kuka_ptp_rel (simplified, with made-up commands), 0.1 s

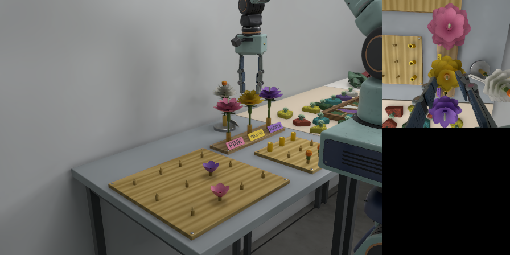R joints 23 40 6 82 -5 58 -124, 570 -188 185, -1 0 -100, 95 31 -1, 46. Torso joints 384. Base. Camera -254 817 475, 71 -62 -32, -67 -75 -4

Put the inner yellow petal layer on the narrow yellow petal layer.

GRIP(56.7)
